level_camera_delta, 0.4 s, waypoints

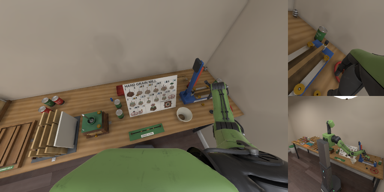R 547 669 406, 0 100 0, 94 0 35, 23, tips 15 21 124, 15 73 125, 6 44 74, -10 40 66. Base. Head 0 58. Camera 803, 0 85 53, 100 0 0

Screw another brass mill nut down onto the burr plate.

R499583500500497500499t500500500i500500500m500499500r500500500 B500500500
